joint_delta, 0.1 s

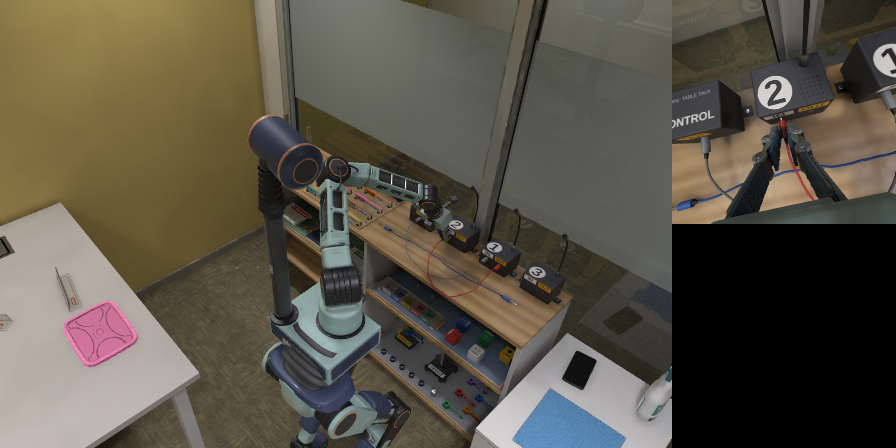R joints -56 60 -70 106 -92 -45 -52, 638 62 63, 47 -1 -88, -2 -100 0, 13. Torso joints 258. Base. Camera -691 -746 1351, 53 56 -63, 72 -69 -1

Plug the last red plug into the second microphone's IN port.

R507505505488520514490487
